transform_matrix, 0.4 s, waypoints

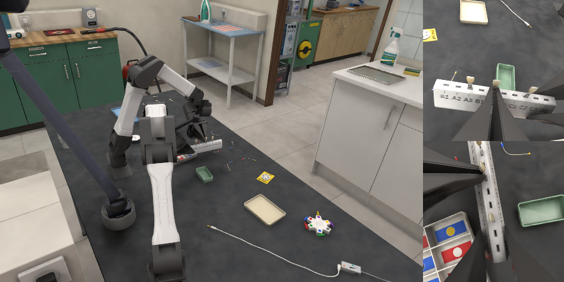R 318 157 85, 52 -2 -85, -3 -100 0, 27. L 380 161 113, -6 -85 -52, -100 6 1, 4. Camera -62 -728 727, 40 75 -53, 89 -45 3
right matrix: 0.853 -0.031 0.520 0.318 -0.027 -1.000 -0.015 0.157 0.520 -0.001 -0.854 0.085; gripper: 0.027
left matrix: -0.022 -0.998 -0.058 0.380 -0.515 0.061 -0.855 0.161 0.857 0.011 -0.515 0.113; gripper: 0.004

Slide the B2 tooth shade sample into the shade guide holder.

right matrix: 0.853 -0.030 0.520 0.318 -0.027 -1.000 -0.015 0.157 0.520 -0.001 -0.854 0.085; gripper: 0.022
left gripper: 0.019
